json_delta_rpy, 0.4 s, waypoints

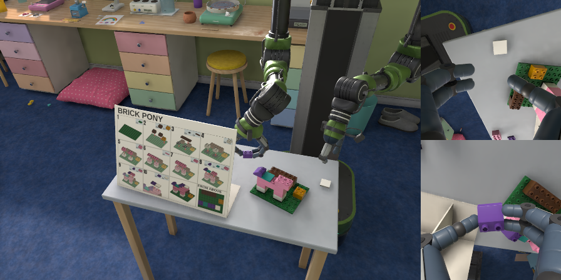R 470 -247 110, 2 0 -100, -29 96 -1, 27, tips 0 -22 128, 12 22 130, -12 22 131. L 406 12 104, -1 0 -100, 94 -34 -1, 43, tips 0 31 130, 12 -29 131, -12 -29 131. Base. Camera 1244 -96 848, -72 -26 -65, -30 95 -5

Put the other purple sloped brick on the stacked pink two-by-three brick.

{"right": {"position": {"x": 34.1, "y": 59.1, "z": 15.1}, "rotation": {"roll": 0.4, "pitch": -0.9, "yaw": 27.7}, "grip": 0.10, "thumb": {"thumb_x": 0.0, "thumb_y": 4.7, "thumb_z": -1.6}, "index": {"index_x": 0.0, "index_y": -3.8, "index_z": -1.4}, "middle": {"middle_x": 0.0, "middle_y": -4.9, "middle_z": -1.8}}, "left": {"position": {"x": 0.1, "y": -0.2, "z": -0.1}, "thumb": {"thumb_x": 0.0, "thumb_y": 0.1, "thumb_z": -0.1}, "index": {"index_x": 0.0, "index_y": 0.3, "index_z": 0.1}, "middle": {"middle_x": 0.0, "middle_y": -0.4, "middle_z": 0.2}}, "base": {"forward": 0.1, "left": 0.0, "turn_left": 0.0}}
